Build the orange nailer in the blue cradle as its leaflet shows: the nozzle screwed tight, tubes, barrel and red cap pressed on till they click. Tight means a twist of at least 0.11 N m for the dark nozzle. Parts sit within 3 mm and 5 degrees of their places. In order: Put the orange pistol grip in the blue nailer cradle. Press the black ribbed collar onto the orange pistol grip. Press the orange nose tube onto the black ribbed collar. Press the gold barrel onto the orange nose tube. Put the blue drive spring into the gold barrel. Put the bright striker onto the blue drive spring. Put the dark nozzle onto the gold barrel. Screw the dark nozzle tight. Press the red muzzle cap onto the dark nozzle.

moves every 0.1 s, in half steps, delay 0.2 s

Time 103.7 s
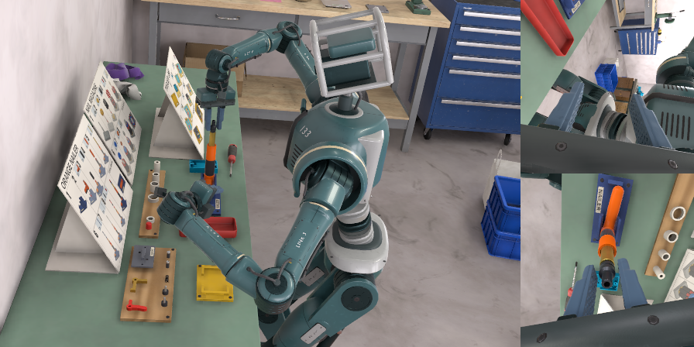C528 R488724733500600500421500438026e538663788 L496727636540536584541411519055e534730551

R500500500500390500500e497512505
R500500500500390500500
R500500500500388500500
R500502500500388500500e498512503
R499500502500390500500
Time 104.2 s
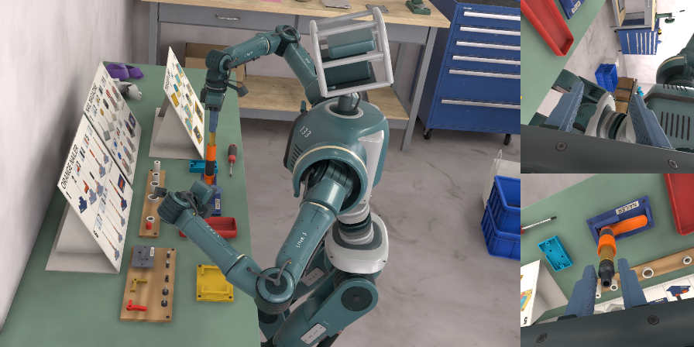C528 R488724733500600500514500401026e537667790 L496727636540536584541411519055e534730551

R500500500500388500500
R500500500498388499500e498510503
R500500500498388499500
R500500500500390500500
R500502500500390500500e500510504
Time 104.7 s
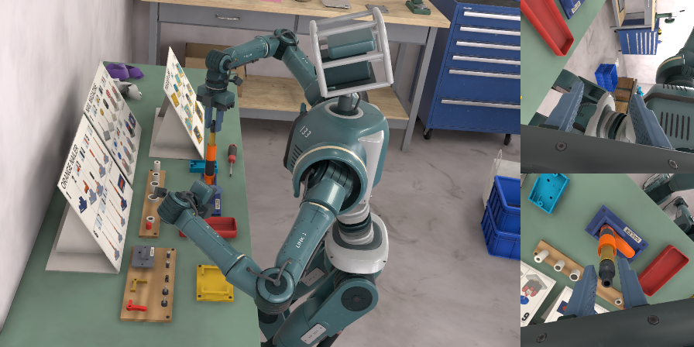C528 R488724733500600500593500463026e536670790 L496727636540536584541411519055e534730551

R500500500500388500500
R500500500500388500500
R500500500500388500500e499508502
R500500500500388500500
R500500500500388500500
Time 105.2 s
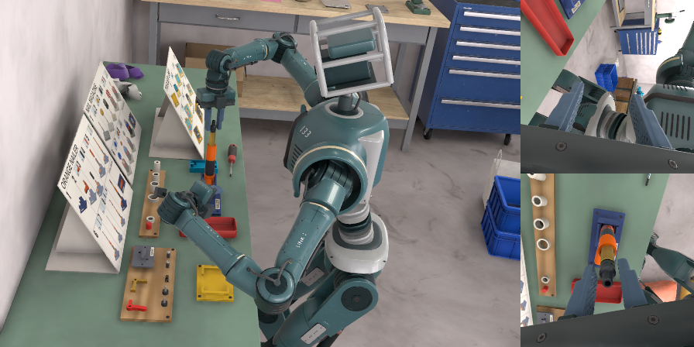C528 R488724733500600500579500561026e536673791 L496727636540536584541411519055e534730551

R500500500500390500500e497508501
R500500500500390500500
R500500500500388500500
R500500500501388498500e497506501
R500500500500396500500
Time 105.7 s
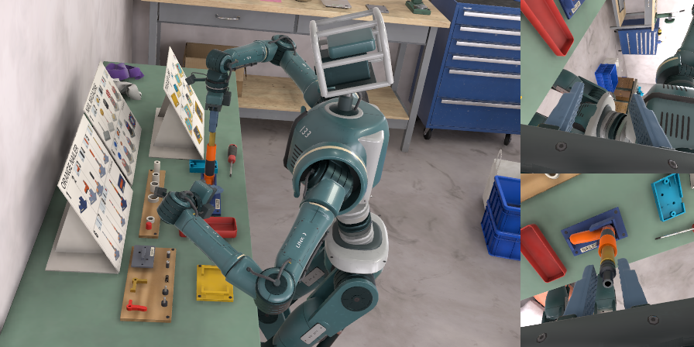C528 R488724733500600500487500599026e535676791 L496727636540536584541411519055e534730551

R501500498500436500500
R500500500500478500500
hold
R500500500500500500500
R500500500500500500474
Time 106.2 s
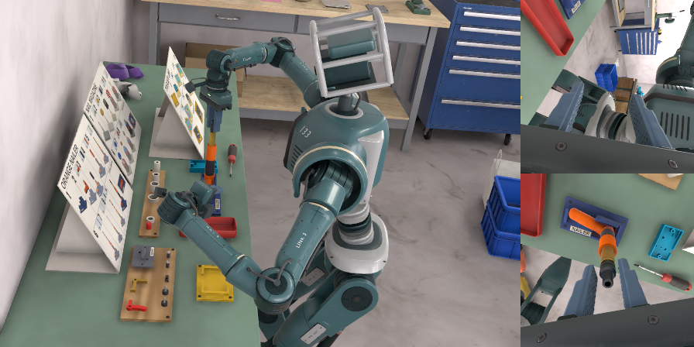C528 R488724733500600500441500581026e535677791 L496727636540536584541411519055e534730551

hold
hold
hold
R500500500500508500500
R500500500500546500500
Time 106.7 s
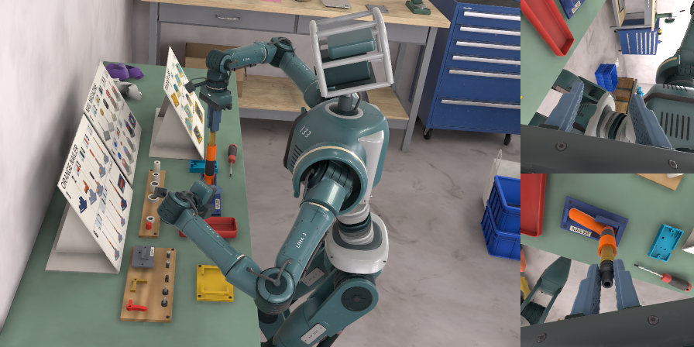C528 R488724733500600500441500581016e535677791 L496727636540536584541411519055e534730551

R500500500500588500500e501490498
R500500500500608500500
R500500500500610500500
R500500500500610500500e502488497
R501500498500612500500
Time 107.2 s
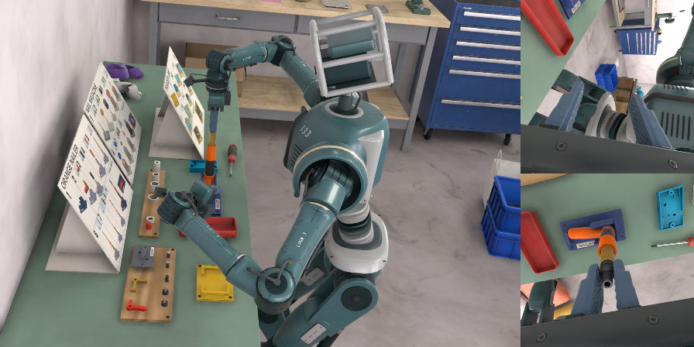C528 R488724734500600500512500599016e535675791 L496727636540536584541411519055e534730551

R501500498500612500500
R500502500500612500500e503490499
R500502500498612499500
R500500500500612500500
R500500500500612500500e504488498
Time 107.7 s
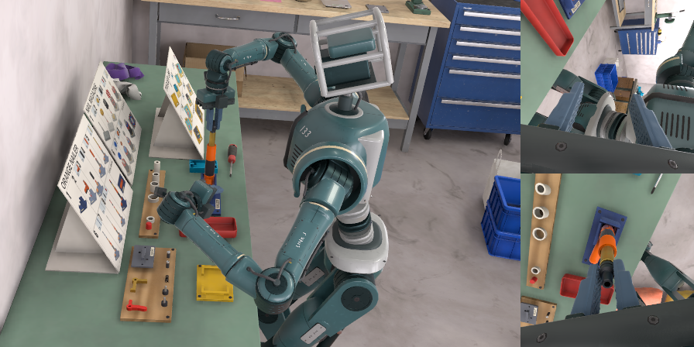C528 R488724733500600500592500539016e536672791 L496727636540536584541411519055e534730551

R500500500500610500500
R501502498500610500500
R500502500500612500500e504488498
R500502500500612500500
R500500500500612500500
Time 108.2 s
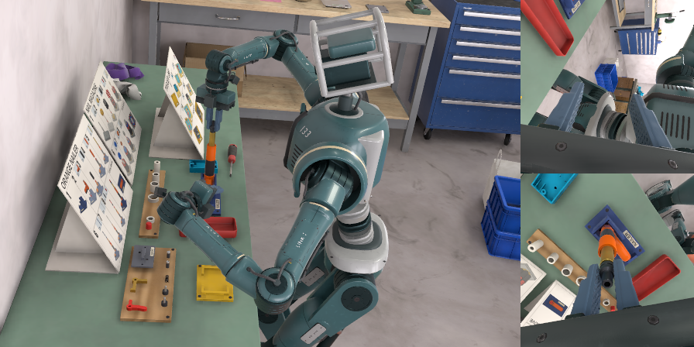C528 R488724733500600500586500449016e536671790 L496727636540536584541411519055e534730551

R500500500500612500500e504486498
R500502500500612500500
R500502500502612501500
R500502500500610500500e503486495
R500502500500610500500
